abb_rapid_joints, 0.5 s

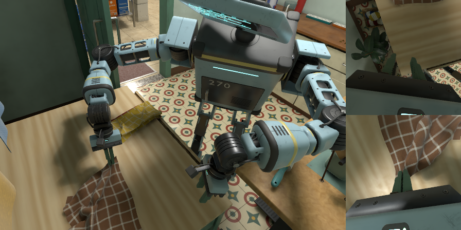R joints 83 72 -69 104 81 -60 -11, 510 -383 219, 27 23 -94, 65 -76 0, 2. L joints 121 13 -96 77 95 -73 -3, 578 -9 325, 9 -20 -98, -92 -40 0, 39. Torso joints 390. Base. Camera 953 -8 974, -71 -21 -68, -32 95 4
T_ROB_R: MoveAbsJ [83.2,72.0,-68.7,103.7,80.8,-60.2,-10.8], vmax, fine, tool0;
T_ROB_R: g_MoveTo 1.9;
T_ROB_L: MoveAbsJ [121.5,12.6,-96.4,76.7,95.2,-72.6,-2.7], vmax, fine, tool0;
T_ROB_L: g_MoveTo 39.4;
Set_torso [390.3];
Set_base [0.0,0.0,0.0];

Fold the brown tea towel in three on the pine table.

T_ROB_R: MoveAbsJ [80.2,78.0,-69.4,119.1,75.8,-63.0,-1.7], vmax, fine, tool0;
T_ROB_R: g_MoveTo 0.0;
T_ROB_L: MoveAbsJ [119.8,6.9,-94.6,71.8,95.5,-72.9,-10.6], vmax, fine, tool0;
T_ROB_L: g_MoveTo 33.8;
Set_base [0.1,0.0,0.0];
